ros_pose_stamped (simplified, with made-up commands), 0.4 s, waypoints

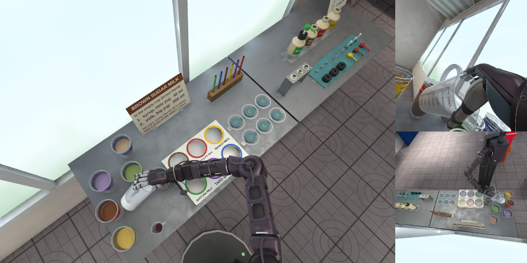R 554 -145 215, 40 63 -67, 57 41 71, 81, tips 4 -14 101, 20 86 105, 1 86 105, -15 84 102, -25 97 79. Base. Camera 308 -147 1186, 20 -32 -93, -82 -58 2
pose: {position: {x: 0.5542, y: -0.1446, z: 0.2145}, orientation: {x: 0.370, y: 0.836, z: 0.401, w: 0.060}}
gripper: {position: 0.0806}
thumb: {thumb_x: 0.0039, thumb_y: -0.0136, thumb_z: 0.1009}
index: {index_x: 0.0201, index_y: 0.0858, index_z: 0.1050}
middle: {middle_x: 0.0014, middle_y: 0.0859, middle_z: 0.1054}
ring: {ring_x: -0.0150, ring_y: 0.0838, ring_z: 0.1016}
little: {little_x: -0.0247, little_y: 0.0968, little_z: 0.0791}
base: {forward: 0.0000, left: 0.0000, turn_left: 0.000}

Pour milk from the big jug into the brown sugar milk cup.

pose: {position: {x: 0.5528, y: -0.1470, z: 0.2167}, orientation: {x: 0.366, y: 0.823, z: 0.430, w: 0.059}}
gripper: {position: 0.0718}
thumb: {thumb_x: 0.0041, thumb_y: 0.0296, thumb_z: 0.1042}
index: {index_x: 0.0187, index_y: 0.0720, index_z: 0.1075}
middle: {middle_x: 0.0033, middle_y: 0.0684, middle_z: 0.1050}
ring: {ring_x: -0.0132, ring_y: 0.0640, ring_z: 0.1016}
little: {little_x: -0.0242, little_y: 0.0984, little_z: 0.0772}
